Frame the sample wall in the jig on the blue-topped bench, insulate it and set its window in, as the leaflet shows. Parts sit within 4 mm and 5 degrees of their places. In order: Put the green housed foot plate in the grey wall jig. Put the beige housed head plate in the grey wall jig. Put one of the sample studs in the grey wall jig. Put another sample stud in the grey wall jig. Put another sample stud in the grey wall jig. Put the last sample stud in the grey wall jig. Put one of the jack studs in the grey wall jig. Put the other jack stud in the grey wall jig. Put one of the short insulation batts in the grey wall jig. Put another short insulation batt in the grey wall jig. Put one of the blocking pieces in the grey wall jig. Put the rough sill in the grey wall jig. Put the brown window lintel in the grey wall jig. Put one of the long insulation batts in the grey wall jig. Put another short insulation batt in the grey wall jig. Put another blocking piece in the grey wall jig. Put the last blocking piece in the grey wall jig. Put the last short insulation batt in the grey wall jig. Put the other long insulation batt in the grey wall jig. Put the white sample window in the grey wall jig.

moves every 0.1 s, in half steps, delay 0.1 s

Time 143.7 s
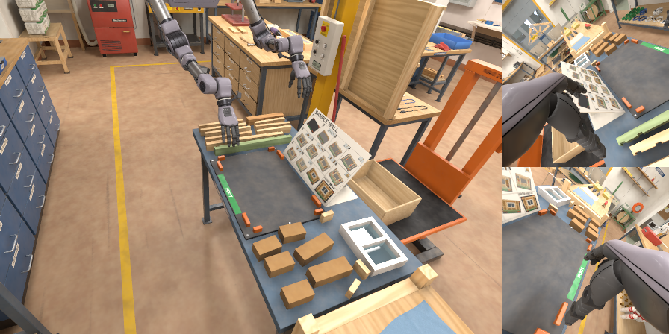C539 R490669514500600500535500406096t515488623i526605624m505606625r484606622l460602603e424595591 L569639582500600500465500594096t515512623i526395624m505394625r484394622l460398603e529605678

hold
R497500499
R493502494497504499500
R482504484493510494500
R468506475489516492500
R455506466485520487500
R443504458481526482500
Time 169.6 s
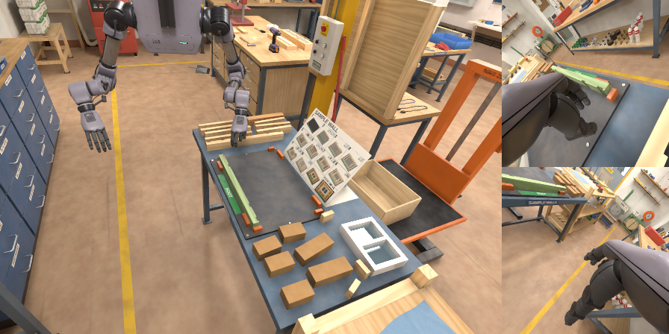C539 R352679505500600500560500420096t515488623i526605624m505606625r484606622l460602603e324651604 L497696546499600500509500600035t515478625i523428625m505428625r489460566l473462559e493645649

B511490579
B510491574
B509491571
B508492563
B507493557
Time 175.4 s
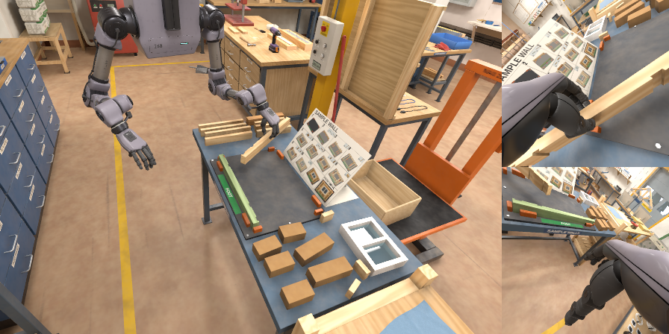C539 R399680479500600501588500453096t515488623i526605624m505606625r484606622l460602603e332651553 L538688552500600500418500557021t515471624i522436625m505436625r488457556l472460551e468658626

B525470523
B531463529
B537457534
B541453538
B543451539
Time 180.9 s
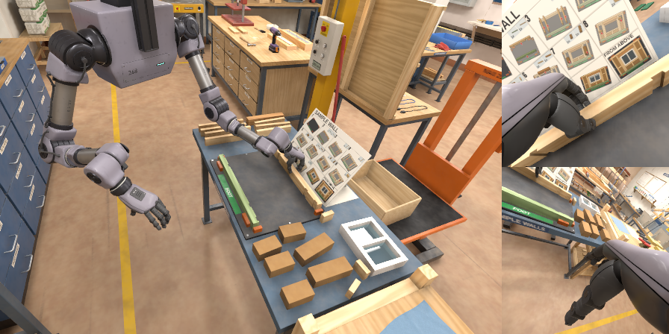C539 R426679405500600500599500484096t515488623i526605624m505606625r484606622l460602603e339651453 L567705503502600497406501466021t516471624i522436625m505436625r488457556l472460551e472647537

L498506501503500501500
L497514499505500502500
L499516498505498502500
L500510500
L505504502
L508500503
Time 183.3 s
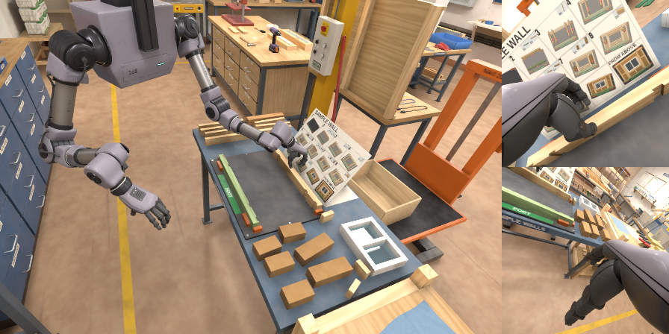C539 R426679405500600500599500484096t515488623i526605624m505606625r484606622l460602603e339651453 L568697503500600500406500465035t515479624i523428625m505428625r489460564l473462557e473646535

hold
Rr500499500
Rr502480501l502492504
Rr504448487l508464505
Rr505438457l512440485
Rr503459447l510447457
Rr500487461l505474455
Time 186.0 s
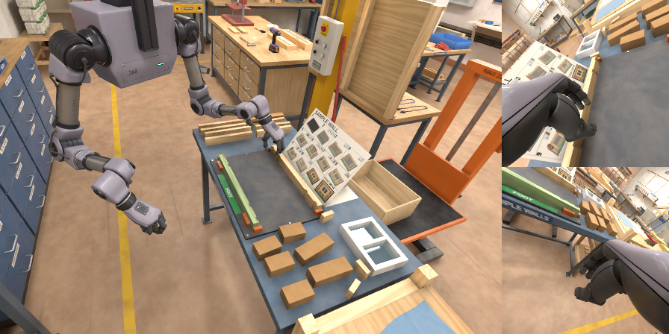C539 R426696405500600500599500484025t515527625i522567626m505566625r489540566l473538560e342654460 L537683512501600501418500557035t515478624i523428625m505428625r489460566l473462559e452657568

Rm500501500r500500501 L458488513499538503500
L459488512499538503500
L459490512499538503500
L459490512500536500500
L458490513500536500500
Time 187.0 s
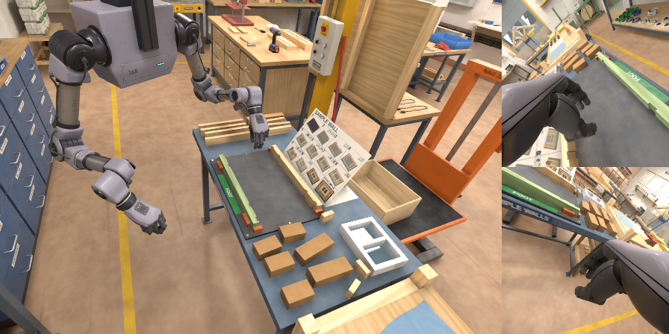C539 R426696405500600500599500484024t515528625i522567625m505566625r489540566l473538560e342654460 L518679517501600500464500593035t515478624i523428625m505428625r489460566l473462559e453651593

hold
hold
hold
B499501501
B499501506
B498501513
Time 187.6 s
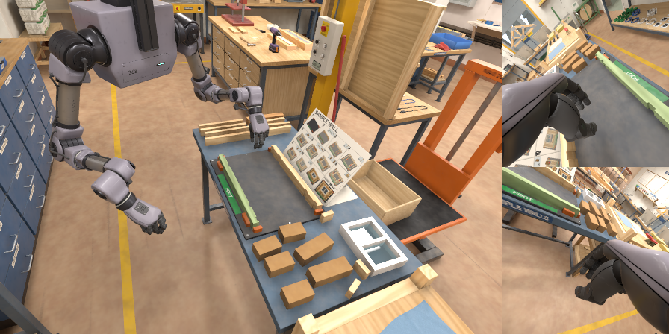C539 R426696405500600500599500484024t515528625i522567625m505566625r489540566l473538560e342654460 L518679518500600501465499594035t515478624i523428625m505428625r489460566l473462559e453651593

B497501520
B495501527
B494501534
B493502540
B493502545
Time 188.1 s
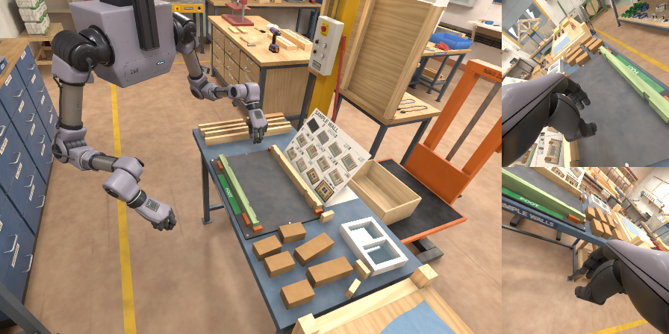C539 R435696410500600500600500493024t515528625i522567625m505566625r489540566l473538560e347654458 L517679529500600500457499590035t515478624i523428625m505428625r489460566l473462559e446651599

B491502552
B490503557
B490503561
B489503567
B488503571
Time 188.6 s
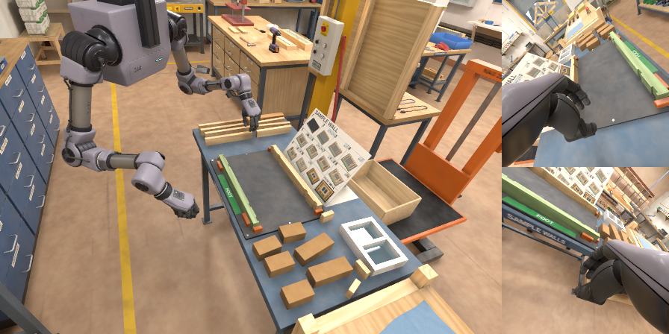C539 R451696422500600500600500510024t515528625i522567625m505566625r489540566l473538560e358654454 L511679554500600500442500582035t515478624i523428625m505428625r489460566l473462559e428651612

B487503576
B487503579
B486503582
B486504583
B486504584
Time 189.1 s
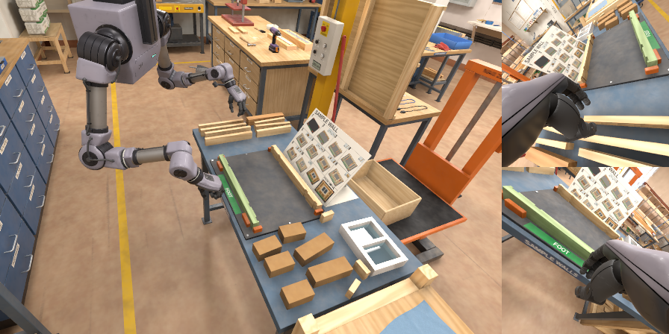C539 R475696449500600500592500539024t515528625i522567625m505566625r489540566l473538560e374654452 L492678593500600500420500560035t515478624i523428625m505428625r489460566l473462559e397651623

R500500500 B485504587
B485503587
B485503586
B486503586
B486504584
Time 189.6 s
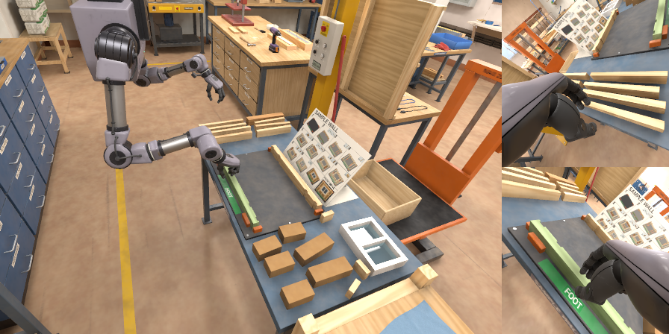C539 R489696484500600500575500566024t515528625i522567625m505566625r489540566l473538560e393654455 L460678626500600500405500532035t515478624i523428625m505428625r489460566l473462559e361651625

B486504582
B486503582
B487503577
B488503574
B488503571
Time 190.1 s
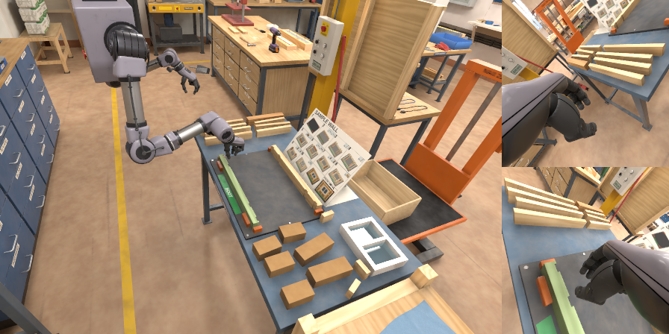C539 R491696520500600500552500586024t515528625i522567625m505566625r489540566l473538560e409654463 L422679647500600500400500502035t515478624i523428625m505428625r489460566l473462559e327651616

B489503567
L499500498500500500500 B489503562
B490503558
B491502551
B493502546
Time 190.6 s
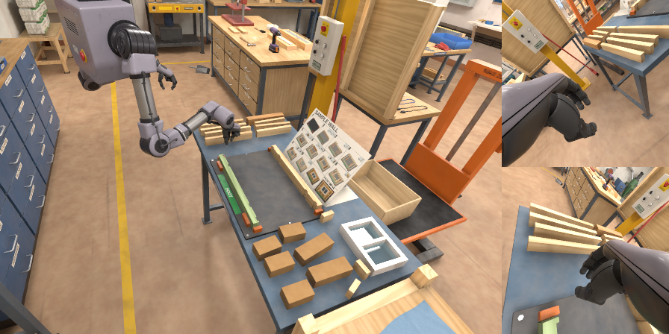C539 R486696546500600500532500595024t515528625i522567625m505566625r489540566l473538560e419654473 L390678654500600500402500480035t515478624i523428625m505428625r489460566l473462559e303651602

B494502540
B495502533
B495501527
B496501519
B498501513
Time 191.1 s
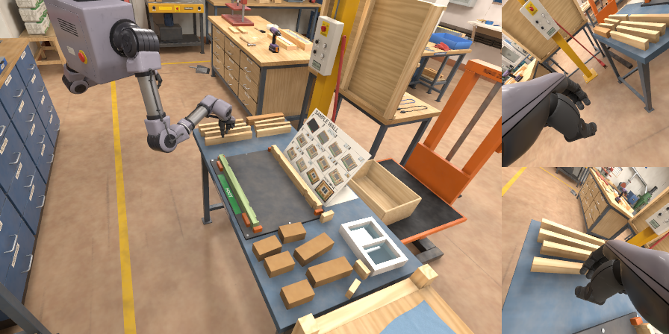C539 R479696564500600500516500599024t515528625i522567625m505566625r489540566l473538560e424654480 L367678655500600500406500465035t515478624i523428625m505428625r489460566l473462559e291651591

hold
hold
hold
hold
hold
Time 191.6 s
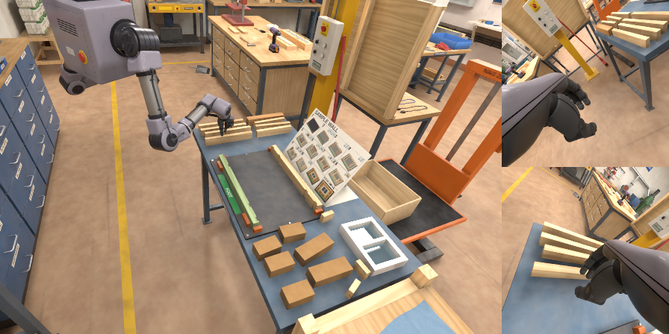C539 R478696566500600500514500599024t515528625i522567625m505566625r489540566l473538560e425654481 L364678655500600500407500463035t515478624i523428625m505428625r489460566l473462559e290651589

R500500520500492500500
R499500540500484500500
R499500564500478500500
R501500577500472500500
R501498583500468500500
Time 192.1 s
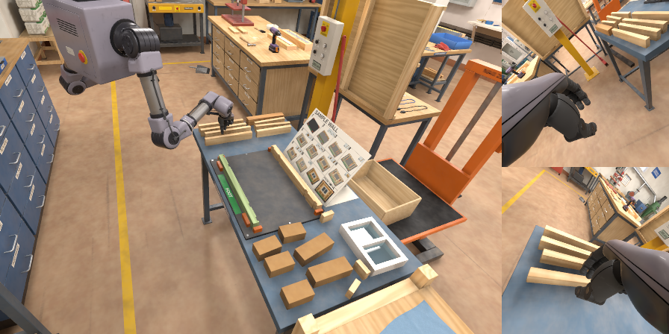C539 R478696573500600500504500600024t515528625i522567625m505566625r489540566l473538560e425656490 L364678655500600500407500463035t515478624i523428625m505428625r489460566l473462559e290651589

R499498584500468500500
R498500585500468500500
R498504580500470500500
R499510573500472500500
R501518559500478500500
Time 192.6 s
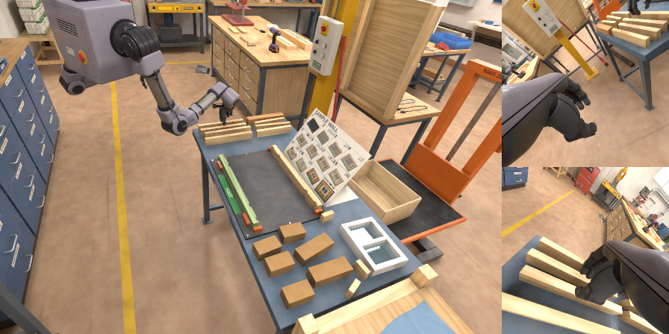C539 R478697596500600500475500597024t515528625i522567625m505566625r489540566l473538560e429655518 L364678655500600500407500463035t515478624i523428625m505428625r489460566l473462559e290651589

R500526533502488499500
R501526511502496499500
R500518500
R500506500
hold
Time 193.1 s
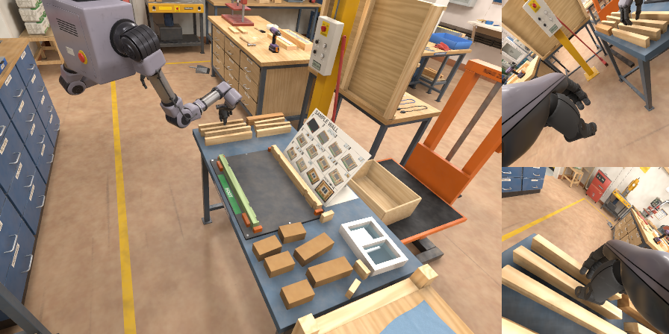C539 R478702604500600500464500593024t515528625i522567625m505566625r489540566l473538560e431653527 L364678655500600500407500463035t515478624i523428625m505428625r489460566l473462559e290651589

hold
R504510498
R508522498
R506526499
R502522499
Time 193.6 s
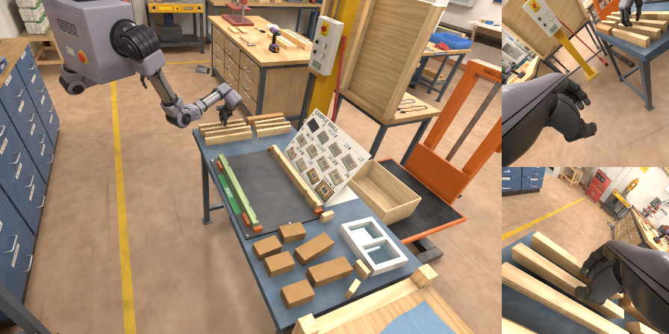C539 R478704604500600500465500594024t515528625i522567625m505566625r489540566l473538560e432653527 L364678655500600500407500463035t515478624i523428625m505428625r489460566l473462559e290651589

R500518500
R500516500
R500508500
hold
hold
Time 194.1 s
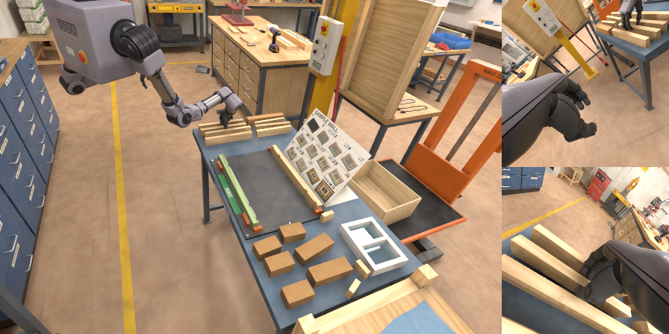C539 R479709604500600500465500594024t515528625i522567625m505566625r489540566l473538560e432653527 L364678655500600500407500463035t515478624i523428625m505428625r489460566l473462559e290651589

Rt500504500i500498501m500497501
Rt500505500i500495501m500496501
Rt500505500i500496500m500495500
Rt500505500i499494500m500494500
Rt500506498i500496499m500496498r500500499
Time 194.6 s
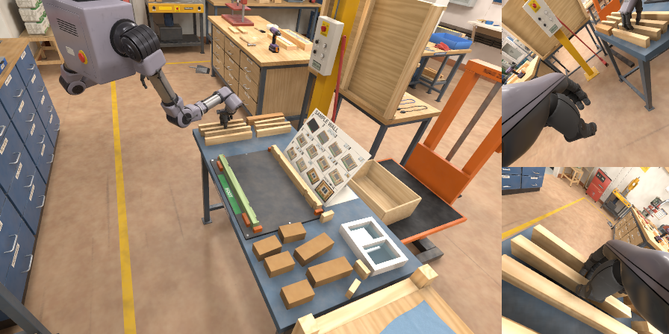C539 R479709604500600500465500594017t515531625i522563626m505563626r489540566l473538560e432653527 L364678655500600500407500463035t515478624i523428625m505428625r489460566l473462559e290651589

Rt501517494i499492497m500492496r500500497l500500498
R500492500t502525490i499489495m500489494
R500472500t502522492i499490497m500490496r500500497l500500497
R500448500t503522492i499489497m500489496r500500497
R502428499t503523491i499488496m500489495r500500497l500500498
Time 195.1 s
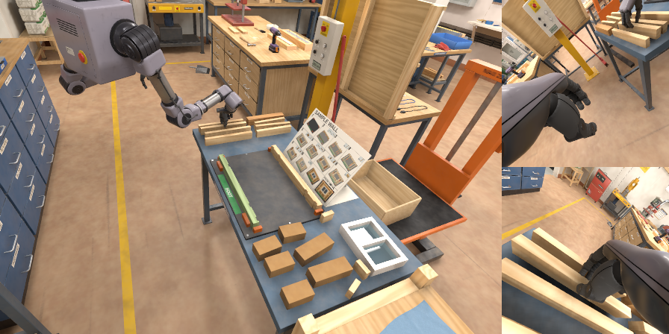C539 R479707603500600500465500594014t515533624i522562625m505562625r489540563l473538557e432653527 L364678655500600500407500463035t515478624i523428625m505428625r489460566l473462559e290651589

R508424489498500501500t503522492r500500497l500500498
R519432469
R531452444496500500500t503521493i499490497m500490496r500501497l500500498
R543474418495500498500t503520493l500501498
R549492407495500498500m500491496r500501498l500501498
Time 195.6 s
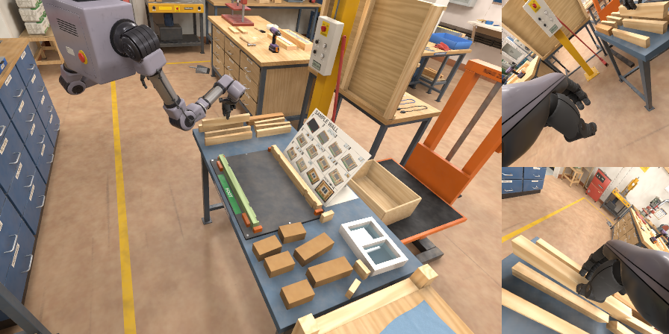C539 R483689595501600498465502594014t515533624i522562625m505561625r488541558l473538554e436653521 L364678655500600500407500463035t515478624i523428625m505428625r489460566l473462559e290651589

R553498400493498499500t502519493r500501498l500501498
R554500402493500499500
R555500404495500498500i499490497r500501499l500501499
R553500400495500498500m500492497r500501499l500501499
R555500399495500498500t502518494l500501499
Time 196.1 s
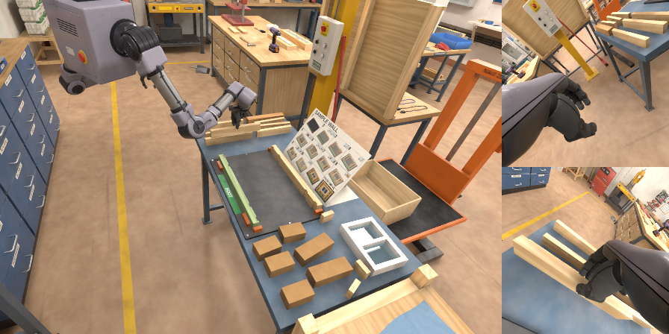C539 R496688572503600493465507593014t515533624i522562626m505562625r488542556l473539552e450648496 L364678655500600500407500463035t515478624i523428625m505428625r489460566l473462559e290651589

R554500402495500498500
R552500403495500498500
R552500403495500498500
R552498403495500498500
R551500406495500498500
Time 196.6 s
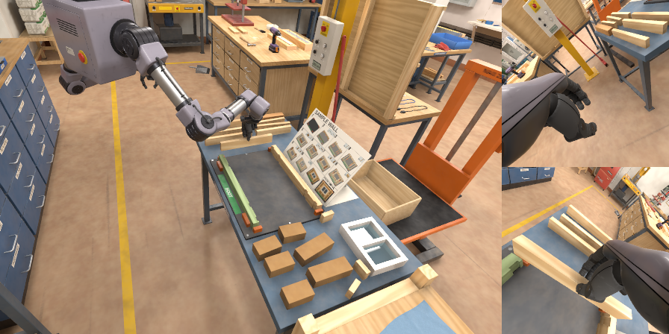C539 R512688543505599488465513593014t515533624i522562626m505562626r488543555l472540551e463632472 L364678655500600500407500463035t515478624i523428625m505428625r489460566l473462559e290651589

R550504408493500499500
R539510427
R522518457497500499500
R510518480
Rt502517494i499491497
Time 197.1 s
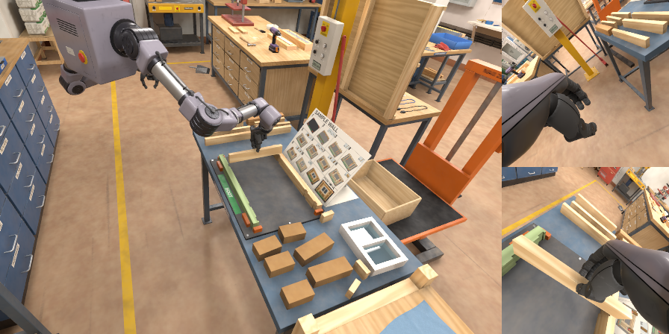C539 R522691524506599484465517592014t515533624i522562626m505562626r488543555l472540551e468619463 L364678655500600500407500463035t515478624i523428625m505428625r489460566l473462559e290651589

hold
hold
R500500500
R498506501496498500500
R494514505490498498500
R493516508489498496500
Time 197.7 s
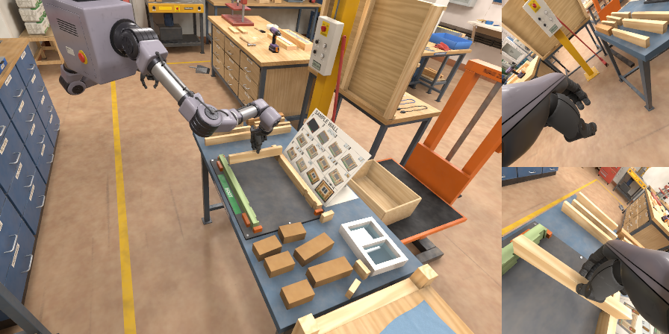C539 R522692524506598483464518592014t515533624i522562626m505562625r488543555l472540551e468621464 L364678655500600500407500463035t515478624i523428625m505428625r489460566l473462559e290651589

R494512505
R498508501497498499500
R502508499
R498508501
R495504498
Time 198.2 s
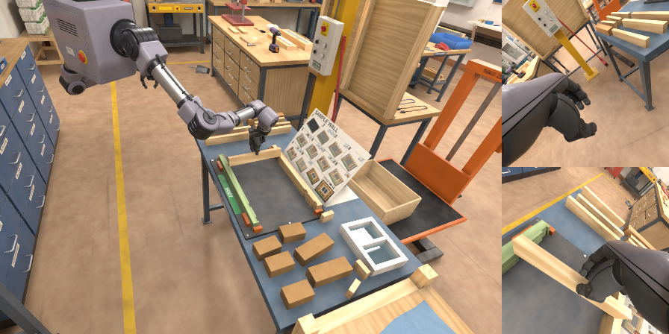C539 R521696524508597478463523590014t515533624i522562626m505562625r488543555l472540551e466626467 L364678655500600500407500463035t515478624i523428625m505428625r489460566l473462559e290651589

R496502497
R499502503
hold
R498502505
R500502500505500502500t502519494
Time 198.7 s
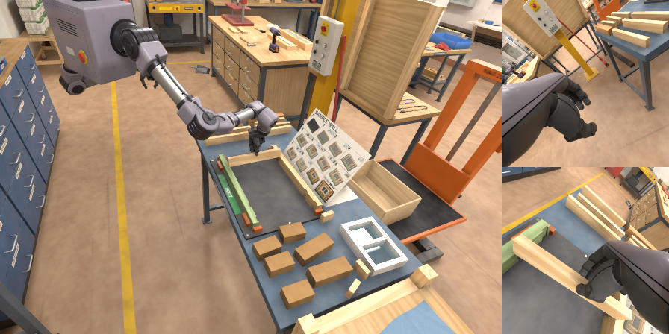C539 R520696525508597478463523590014t515532624i522561625m505561625r488543555l472540551e465626467 L364678655500600500407500463035t515478624i523428625m505428625r489460566l473462559e290651589

R502504495514500507500
R503508488519500509500
R505512487521500508500
R504512489519500507500
R500506496
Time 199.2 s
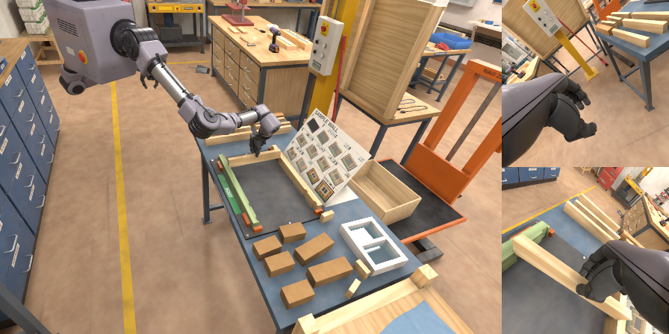C539 R521697524504599488462513592014t515532624i522561625m505561625r488543555l472540551e467623465 L364678655500600500407500463035t515478624i523428625m505428625r489460566l473462559e290651589

hold
hold
R500512500
R500526500
R498532501
